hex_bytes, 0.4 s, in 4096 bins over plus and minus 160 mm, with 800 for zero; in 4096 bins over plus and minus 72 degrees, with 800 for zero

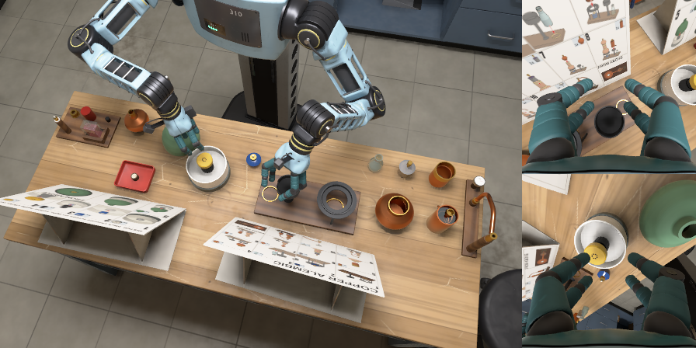R -255 1055 552, 22 97 -14, -30 20 93, 50, tips 19 -33 131, 19 33 131, -19 33 131, -19 -33 131. L -13 1012 388, -41 79 -45, -74 0 68, 42, tips 19 29 131, 19 -29 131, -19 -30 131, -19 30 131. Base. Camera 1214, -5 92 39, 100 5 0

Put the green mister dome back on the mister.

82696A7998CA7B93588EB8008008008008008008008008008008008008018047FE8008008009F0800800800800800800800800800800800800800800800
